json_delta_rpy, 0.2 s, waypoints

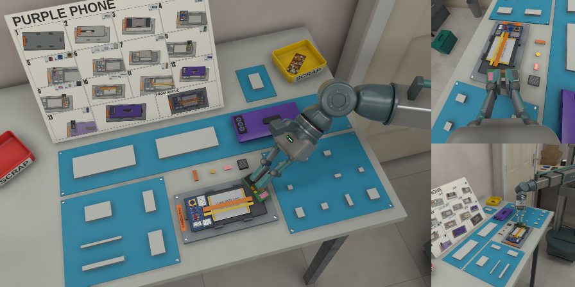R 849 -218 34, 73 29 -61, 31 -95 -8, 8. Base. Camera 1011 147 813, -10 -52 -85, -97 24 -4

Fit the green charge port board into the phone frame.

{"arm": {"position": {"x": 1.5, "y": 5.4, "z": 12.0}, "rotation": {"roll": -1.2, "pitch": 3.9, "yaw": -3.0}, "grip": 0.00}, "base": {"forward": 0.0, "left": 0.1, "turn_left": 0.0}}
